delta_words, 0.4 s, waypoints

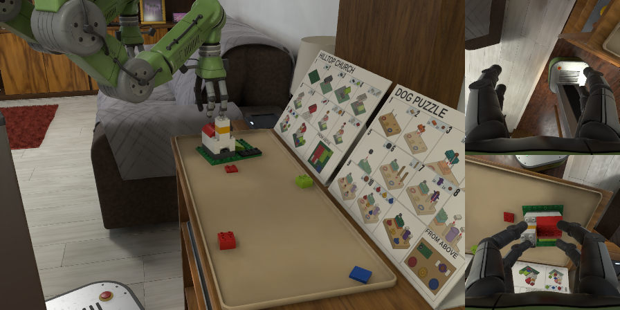R -60 374 1159, 0 100 0, -43 0 90, 46, tips 19 -31 146, 18 31 147, -18 31 146, -18 -28 147. L -333 333 1443, 0 100 0, 56 0 -83, 126, tips 18 74 147, 18 -74 147, -18 -74 147, -18 74 147. Base. Camera 523, 0 41 91, 100 0 0

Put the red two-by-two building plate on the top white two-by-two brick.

R right 1 up 7 tipaway 0 close 1i500500500m500500500r500498499 L right 1 B500500500
